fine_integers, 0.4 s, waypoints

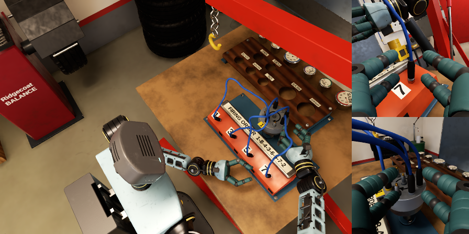R 606 -100 240, 48 87 -9, 87 -49 -3, 30, tips 18 -23 131, 19 23 131, -19 23 131, -19 -23 131. L 405 -113 126, 64 -73 23, -64 -67 -38, 30, tips 18 23 131, 19 -23 131, -19 -23 131, -19 23 131. Base. Camera 81 -326 1215, 19 48 -86, 83 -55 -12
60604,-10016,24022,-16621,-9471,-14909,3003,1827,-2319,13094,1857,2304,13077,-1857,2318,13084,-1857,-2344,13077,40547,-11287,12610,14283,-10296,21605,3018,1818,2321,13076,1857,-2317,13103,-1857,-2307,13099,-1857,2315,13092,0,0,0

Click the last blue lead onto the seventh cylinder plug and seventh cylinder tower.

57175,-18667,25523,-16204,-8807,-14892,3031,1827,-2331,13051,1857,2317,13072,-1857,2356,13082,-1857,-2353,13071,34732,-3656,14175,12795,-11239,20435,3053,1818,2336,13077,1857,-2362,13103,-1857,-2341,13098,-1857,2352,13089,21,-27,-1
